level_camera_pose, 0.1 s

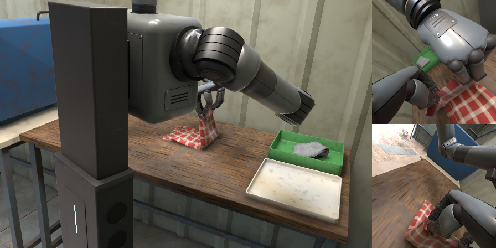R 82 436 1220, 1 100 0, -89 1 45, 0, tips 16 32 123, 23 47 124, 6 47 124, -13 48 121. L 135 439 1319, -2 100 1, -90 -2 43, 0, tips 16 -42 123, 24 -57 124, 6 -55 125, -13 -49 121. Base. Camera 587, 2 37 93, 100 -6 0
R521609555501600500411501545000t500500500i500500500m500500500r500500500 L534610580498600501410498543000t500500500i500500500m500500500r500500500 B500500500

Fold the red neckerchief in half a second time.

R517611557501600500411501546000t504530488i499484492m500491495 L530612582498600501410498544000t504471485i498517493m500512494
